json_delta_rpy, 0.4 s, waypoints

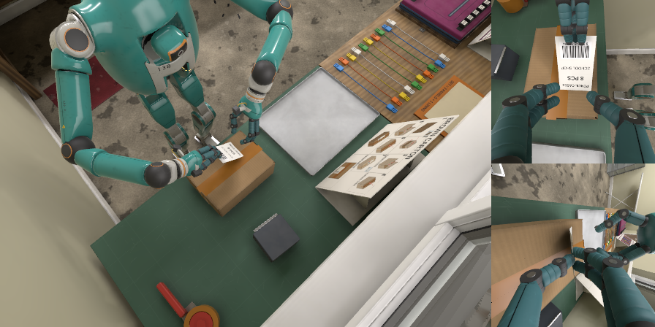R 506 -124 178, 3 79 -61, 1 61 79, 0, tips 0 -6 144, 12 5 146, -12 6 145. L 507 -13 182, 10 -55 -83, -99 2 -13, 40, tips 0 29 145, 12 -28 146, -12 -28 147. Base. Camera 886 -311 1096, -29 24 -93, 68 73 -2

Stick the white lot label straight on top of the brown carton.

{"right": {"position": {"x": -0.4, "y": -18.7, "z": -41.2}, "rotation": {"roll": -3.6, "pitch": -0.1, "yaw": 0.0}, "thumb": {"thumb_x": 0.0, "thumb_y": 24.0, "thumb_z": -15.0}, "index": {"index_x": 0.0, "index_y": -20.8, "index_z": -11.1}, "middle": {"middle_x": 0.0, "middle_y": -20.0, "middle_z": -11.0}}, "left": {"position": {"x": -0.7, "y": -25.0, "z": -8.1}, "thumb": {"thumb_x": 0.0, "thumb_y": 0.3, "thumb_z": -0.3}, "index": {"index_x": 0.0, "index_y": -0.3, "index_z": 0.1}, "middle": {"middle_x": 0.0, "middle_y": -0.1, "middle_z": -0.1}}, "base": {"forward": 0.2, "left": 0.0, "turn_left": 0.0}}
